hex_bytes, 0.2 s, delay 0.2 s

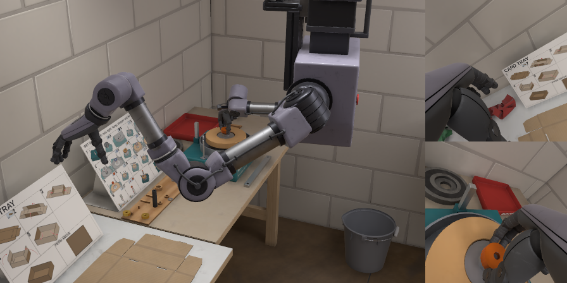R 43 1032 2297, -1 100 0, -34 0 94, 35, tips 12 21 124, 23 70 125, 5 72 125, -12 43 56, -28 40 51. L -345 675 1330, 0 100 0, 97 0 -23, 96, tips 15 12 123, 26 -105 124, 5 -106 125, -16 -106 122, -40 -102 103. Base. Camera 1202, -1 43 90, 100 1 0

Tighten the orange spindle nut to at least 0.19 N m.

7F780D8018027F8D2FCB981785C7E57F47DD7FB8007DE7F5800800800800800800800800800800800800000800800800800800800800800800800800800800800800800800800
